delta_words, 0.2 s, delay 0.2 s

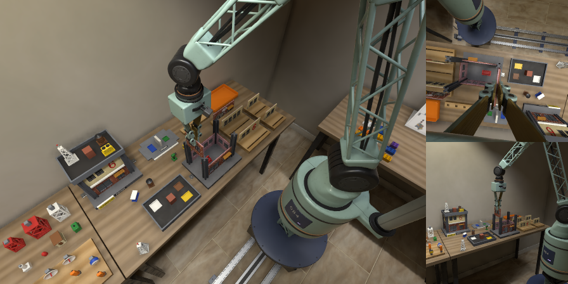R -72 678 515, -1 100 0, -71 0 -70, 5. Base. Camera 930, 1 80 60, 100 -1 0

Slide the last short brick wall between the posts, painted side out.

R down 31 close 5
